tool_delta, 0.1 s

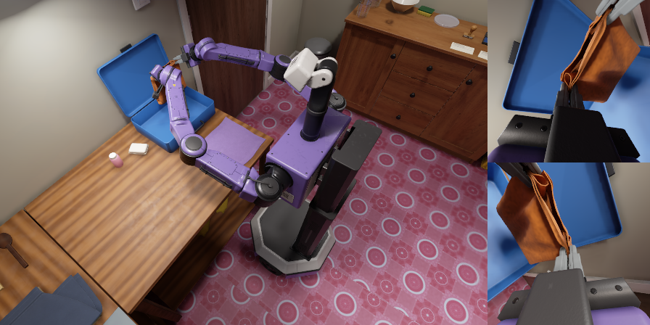R -342 805 1131, -80 49 35, -28 -82 50, 6. L -425 806 1017, -57 49 66, 58 81 -11, 7. Base. Camera 1085, -3 83 55, 100 3 0

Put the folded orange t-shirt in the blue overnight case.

R491500541490504500501 L492499542510504501499 B500500500
